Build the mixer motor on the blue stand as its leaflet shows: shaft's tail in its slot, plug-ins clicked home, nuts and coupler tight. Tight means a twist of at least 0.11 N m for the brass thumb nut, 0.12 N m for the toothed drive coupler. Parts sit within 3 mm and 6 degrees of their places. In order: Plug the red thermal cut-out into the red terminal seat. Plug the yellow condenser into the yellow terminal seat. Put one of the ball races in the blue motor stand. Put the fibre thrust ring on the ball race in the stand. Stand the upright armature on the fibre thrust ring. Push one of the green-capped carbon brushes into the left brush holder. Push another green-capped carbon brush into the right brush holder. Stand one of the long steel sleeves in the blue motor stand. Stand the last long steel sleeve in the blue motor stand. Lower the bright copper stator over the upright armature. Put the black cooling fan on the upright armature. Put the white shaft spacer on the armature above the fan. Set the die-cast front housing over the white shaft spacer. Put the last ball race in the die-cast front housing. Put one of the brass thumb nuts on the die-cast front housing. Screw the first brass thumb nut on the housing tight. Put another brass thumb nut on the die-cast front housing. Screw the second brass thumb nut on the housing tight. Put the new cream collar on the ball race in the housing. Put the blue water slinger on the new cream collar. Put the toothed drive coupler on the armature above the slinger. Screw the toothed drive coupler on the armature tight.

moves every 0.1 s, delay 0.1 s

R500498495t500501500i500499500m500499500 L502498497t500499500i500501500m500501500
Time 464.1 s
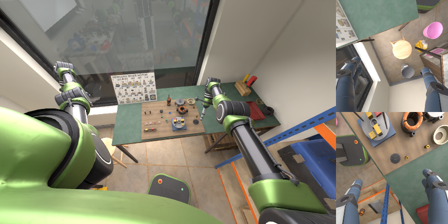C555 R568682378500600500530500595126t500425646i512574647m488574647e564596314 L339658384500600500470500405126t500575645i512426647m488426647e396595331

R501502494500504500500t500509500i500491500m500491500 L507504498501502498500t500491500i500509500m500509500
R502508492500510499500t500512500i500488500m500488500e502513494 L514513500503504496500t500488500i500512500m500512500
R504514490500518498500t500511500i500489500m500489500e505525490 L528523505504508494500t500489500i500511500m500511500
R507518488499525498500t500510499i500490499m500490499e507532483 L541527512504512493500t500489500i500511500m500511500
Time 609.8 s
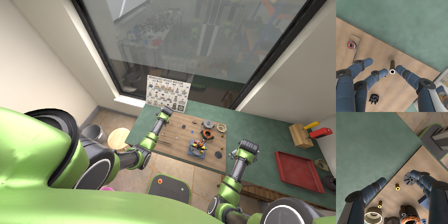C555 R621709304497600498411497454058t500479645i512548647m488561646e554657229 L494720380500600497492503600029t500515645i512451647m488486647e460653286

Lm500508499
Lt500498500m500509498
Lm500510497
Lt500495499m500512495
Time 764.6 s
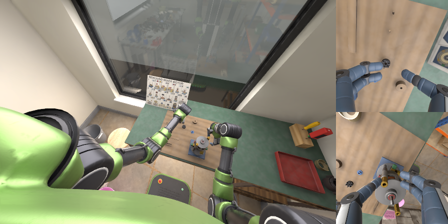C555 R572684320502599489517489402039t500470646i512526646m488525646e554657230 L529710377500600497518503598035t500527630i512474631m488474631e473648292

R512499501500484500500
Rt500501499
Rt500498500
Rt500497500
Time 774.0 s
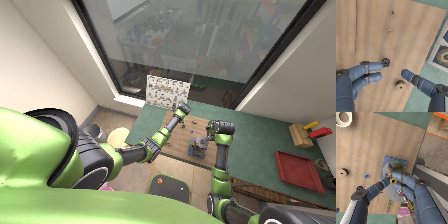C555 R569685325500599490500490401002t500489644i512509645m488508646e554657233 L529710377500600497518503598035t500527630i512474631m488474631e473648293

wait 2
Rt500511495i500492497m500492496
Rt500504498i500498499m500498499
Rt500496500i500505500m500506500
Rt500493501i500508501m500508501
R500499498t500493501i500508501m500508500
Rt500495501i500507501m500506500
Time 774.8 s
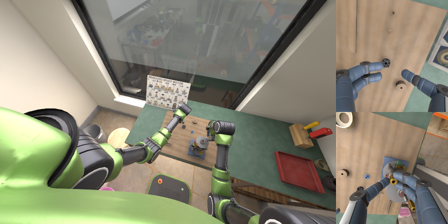C555 R569685325500599490500490401010t500486644i512513646m488513646e554657233 L529710377500600497518503598035t500527630i512474631m488474631e473648293

R499499498500494500500t500498500i500502500m500502500
R499500499500484500500
R498500499500473500500i500499500
R498499499500464500500m500499500
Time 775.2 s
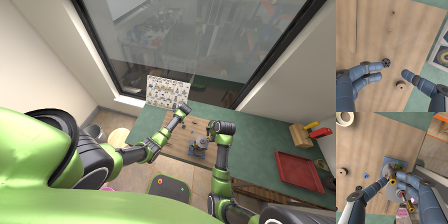C555 R569685325501599490507489401019t500481645i512518646m488518646e554657234 L529710377500600497518503598035t500527630i512474631m488474631e473648293

R498499498500458500500
R498499498500454500500
R498499499500452501500
R498499499500453501500
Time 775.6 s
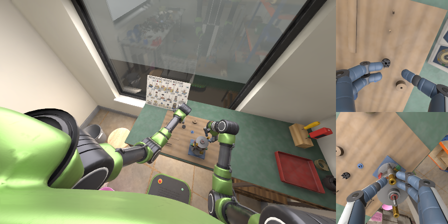C555 R568685325506599491551489415019t500481645i512517646m488517646e555657236 L529710377500600497518503598035t500527630i512474631m488474631e473648293

R498499498500457501500
R498499498500462500500
R499499498500472500500
R499499499500484500500
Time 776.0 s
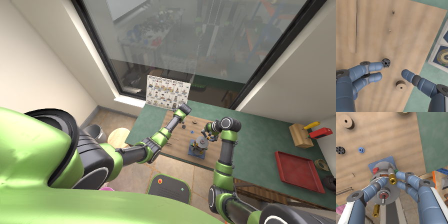C555 R568685325510599495587489452019t500481645i512517646m488517646e557656240 L529710377500600497518503598035t500527630i512474631m488474631e473648293

hold
hold
R500500499
hold
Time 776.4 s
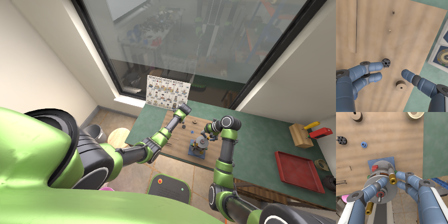C555 R568685325510599497593489465019t500481645i512517646m488517646e557656241 L529710377500600497518503598035t500527630i512474631m488474631e473648293

Rt500503500i500496500m500497500
Rt500504500i500495500m500496500
Rm500496500
Rt500504500i500495500m500496500
R499499499t500504500i500495500m500496500
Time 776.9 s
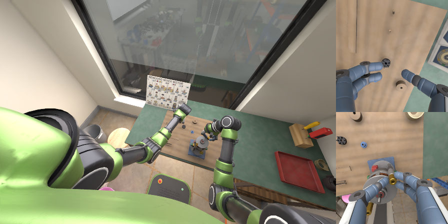C555 R568685325510599497593489465011t500485645i512513646m488513646e557656241 L529710377500600497518503598035t500527630i512474631m488474631e473648293

Rt500504500i500495500m500496500
Rt500499500i500500499m500495500
Rt500501500i500498499m500499500
Rt500507497i500494497m500496498
Rt500512495i500490497m500493497
Rt500512495m500493497
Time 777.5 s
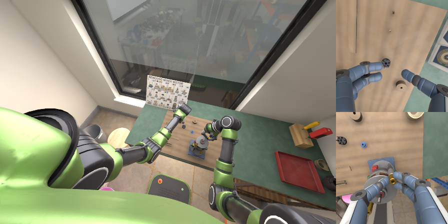C555 R568685325510599497593489465005t500488645i512510646m488509646e557656242 L529710377500600497518503598035t500527630i512474631m488474631e473648293

Ri500491497m500493497
R499499499500502500500t500510496
R500499499500510500500
R500499499500520500500
R500499500500531500500
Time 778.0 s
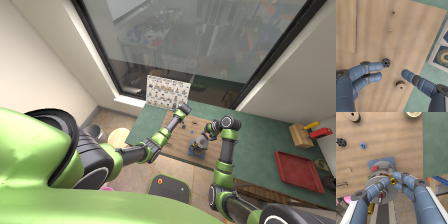C555 R568685325510599496590489459004t500488645i512509647m488509646e557656241 L529710377500600497518503598035t500527630i512474631m488474631e473648293

R500499500500539500500t500511495i500491496m500492496
R501499500500545500500t500510496i500492497m500493497
R501499500501548500500i500493497
R501499500501548499500t500512495i500491496m500492497
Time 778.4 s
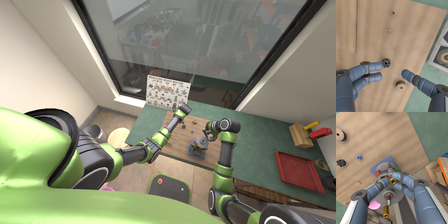C555 R568685325507599491562489423003t500488645i512508646m488509646e556657238 L529710377500600497518503598035t500527630i512474631m488474631e473648293

R501499499501546499500t500513494i500491496m500490496
R500499499501541500500t500514493i500492496m500488495
R500499499501534500500i500494497m500487494
R500499498500522500500i500496498
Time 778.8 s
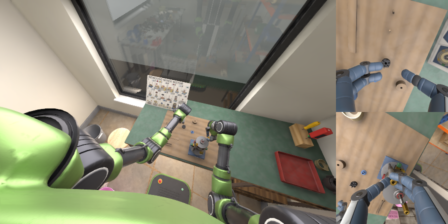C555 R569685325501599490515490402001t500489644i512503644m488511647e554657234 L529710377500600497518503598035t500527630i512474631m488474631e473648292

R499499498500511499500t500513494m500485493
hold
hold
hold
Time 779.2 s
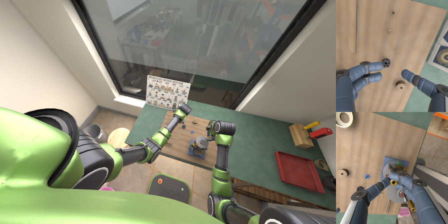C555 R569685325500599490501490401001t500489644i512503644m488512647e554657233 L529710377500600497518503598035t500527630i512474631m488474631e473648292

Rt500510496i500498499m500488495
Rt500503499i500499500m500496499
Rt500499500i500501500m500501500
Rt500498500i500502500m500502500
Rt500497500i500504500m500503500
Rt500496500i500505500m500504500
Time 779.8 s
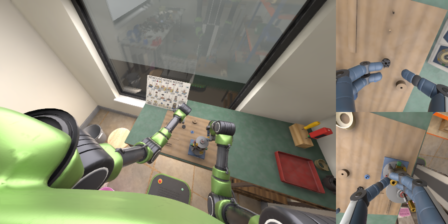C555 R569685325500599490500490401004t500487645i512504645m488514647e554657233 L529710377500600497518503598035t500527630i512474631m488474631e472648293

Ri500506500
Rt500500499
Ri500506501
Rt500501500
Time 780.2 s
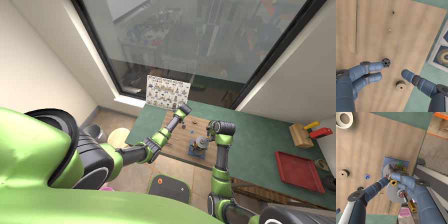C555 R569685325501599490500490401011t500484644i512507644m488517647e554657233 L529710377500600497518503598035t500527630i512474631m488474631e472648292

R498499499500498500500i500503501
R498499499500490500500
R498499499500479500500i500500501
R497500498500468500500i500499500
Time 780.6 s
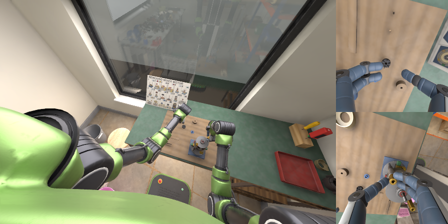C555 R569685325501599490504490401013t500485644i512512645m488517647e554657233 L529710377500600497518503598035t500527630i512474631m488474631e473648293

R497500498500461500500
R498500498500456500500i500498500
R498499498500453500500i500497500
R498499498500452500500i500496499
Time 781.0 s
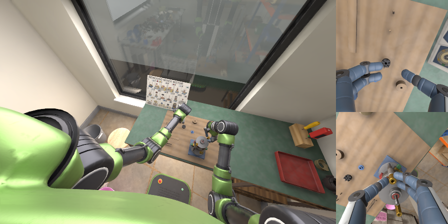C555 R568685325505599491544489411013t500485644i512512646m488517647e555657235 L529710377500600497518503598035t500527630i512474631m488474631e473648293

R499499498500454500500
R499499498500459501500i500495498
R499499499500466501500i500495498
R498499499499478500500i500495498
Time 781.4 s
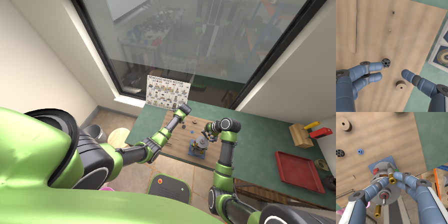C555 R568685324510599495584489447012t500485644i512511646m488517647e556656239 L529710377500600497518503598035t500527630i512474631m488474631e473648293

hold
R498499499500497500500i500494497
hold
Ri500493497
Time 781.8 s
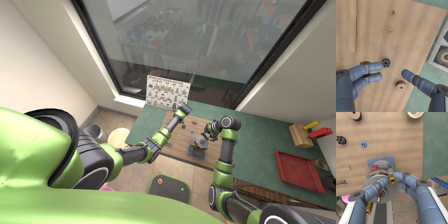C555 R568685324510599497593489465013t500485644i512511646m488517647e557656241 L529710377500600497518503598035t500527630i512474631m488474631e472648293

Ri500493497
Rt500498501i500501501m500494500
Ri500502501
Rt500498501i500502501m500494499
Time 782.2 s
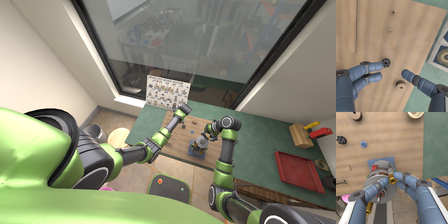C555 R568685324510599497593490465013t500484645i512512646m488515647e557656241 L529710377500600497518503598035t500527630i512474631m488474631e472648293

Rm500493499
hold
Rm500495500
Rt500501500m500499500
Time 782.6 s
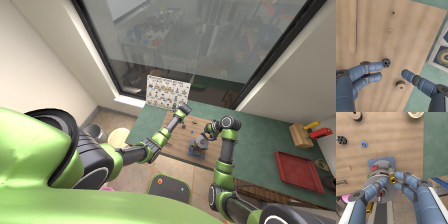C555 R568685324510599497593490465011t500483646i512514647m488508647e557656241 L529710377500600497518503598035t500527630i512474631m488474631e473648293

Rt500506498i500495498m500496498
Rt500512495i500491496m500492496
Rt500515493i500488495m500489494
Rt500510496i500490496m500492496
Rt500507498i500492498m500495498
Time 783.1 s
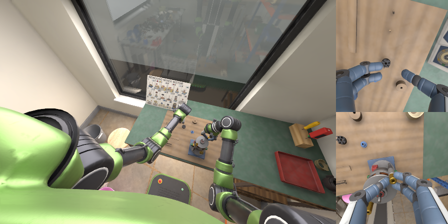C555 R568685324510599497593490465004t500488644i512512646m488505645e557656241 L529710377500600497518503598035t500527630i512474631m488474631e473648293

Ri500491497
hold
R500499500500505500500
R500499500500515500500
R500499500500526500500
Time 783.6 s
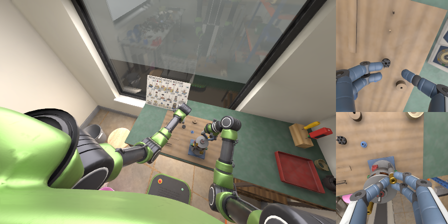C555 R568685324510599497592490463004t500488644i512512646m488505645e557656241 L529710377500600497518503598035t500527630i512474631m488474631e473648293

R500499501500536500500t500508497
R500499501500542500500
R500499500500547500500i500492497m500495498
R500499500501548499500t500508496m500494498
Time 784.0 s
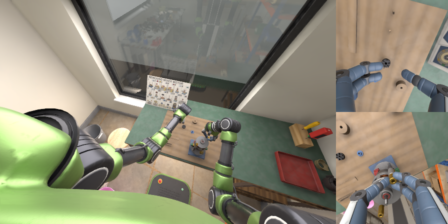C555 R568685325508599492572489432002t500488644i512510646m488505645e556657238 L529710377500600497518503598035t500527630i512474631m488474631e473648293

R500499500501547499500t500510496i500492497m500492497
R500499499501543500500t500512495i500491497m500490496
R499499499501538500500t500513494i500492496m500488494
R499499499500528500500i500494497m500486493
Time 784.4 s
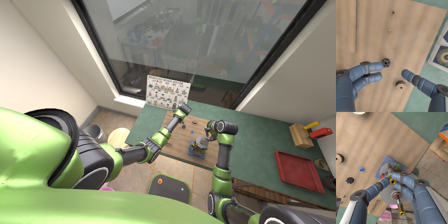C555 R568685325503599490525489404002t500488644i512506645m488508647e554657234 L529710377500600497518503598035t500527630i512474631m488474631e472648293

R498499499500516499500i500496498m500485493
R497499499500507499500
Rt500512495m500483492
hold
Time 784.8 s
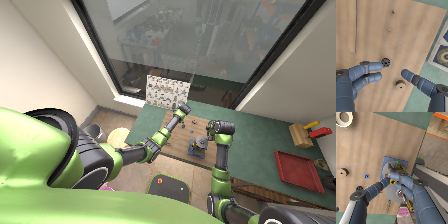C555 R569685325500599490501490401001t500489644i512504644m488510647e554657233 L529710377500600497518503598035t500527630i512474631m488474631e472648293

hold
Rt500506498i500499500m500491497
Rt500500499i500501500m500499500
Rt500499500i500502500m500501500
R497500498t500498500i500503500m500502500
